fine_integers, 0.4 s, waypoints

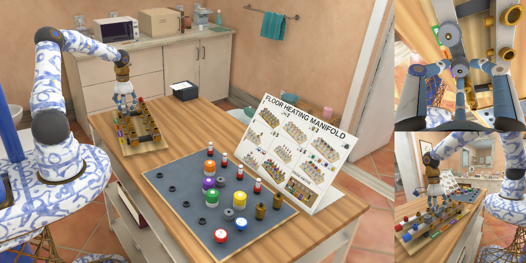R 429 343 108, -3 2 -100, 53 -85 -3, 43, tips 0 -30 146, 26 15 146, -26 15 146. Base. Camera -25 -960 801, 47 71 -52, 84 -55 1
42876,34321,10768,-29993,-8544,344,4347,0,-3008,14626,2559,1489,14633,-2554,1480,14637,0,0,0

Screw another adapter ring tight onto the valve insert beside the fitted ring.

42797,34307,10872,-23935,-20043,108,4344,0,-3087,14628,2627,1507,14615,-2608,1527,14642,2,-3,-1
